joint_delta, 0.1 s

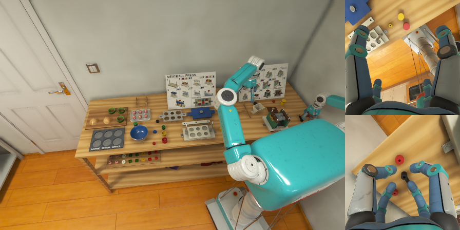R joints 3 84 -23 94 82 -70 14, 324 -586 98, -1 -1 -100, 99 -11 -1, 30, tips 0 -22 122, 25 0 122, 0 21 122, -26 0 122. L joints 109 16 -71 59 -75 99 -23, 467 -40 418, 1 0 -100, -1 -100 0, 126, tips 0 73 123, 73 0 123, 0 -73 123, -73 0 123. Torso joints 598. Base. Camera -182 633 1211, 62 -19 -76, -34 -94 -4

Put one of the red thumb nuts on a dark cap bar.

R497480485473486520402507t500497502i501500500m500504501r500500500 B500500500
